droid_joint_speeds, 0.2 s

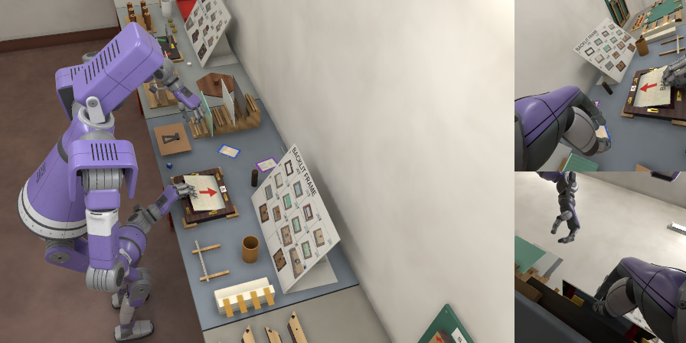R joints 10 30 -60 107 59 54 -58, 327 -3 47, 88 29 -37, 34 15 93, 0, tips 15 41 124, 20 54 125, 5 53 125, -13 50 121. L joints 29 73 -3 132 81 -60 -4, 401 228 183, 6 -6 -100, -70 71 -8, 22, tips 15 -28 125, 21 -65 125, 4 -65 125, -13 -66 122. Torso joints 442. Base. Camera 150 -1142 1388, 25 63 -73, 95 -32 4

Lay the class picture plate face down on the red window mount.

[-0.29, 0.01, 0.30, 0.56, 0.88, -0.63, -0.67, 1.00, 0.003, -0.059, 0.021, 0.000, 0.035, 0.010, 0.000, 0.015, 0.003, -0.003, 0.011, 0.002, 0.00, 0.00, 0.00, 0.00, 0.00, 0.00, 0.00, 0.77, 0.000, 0.000, 0.000, 0.000, 0.000, 0.000, 0.000, 0.000, 0.000, 0.000, 0.000, 0.000, 0.000, 0.000, 0.000, 0.00]
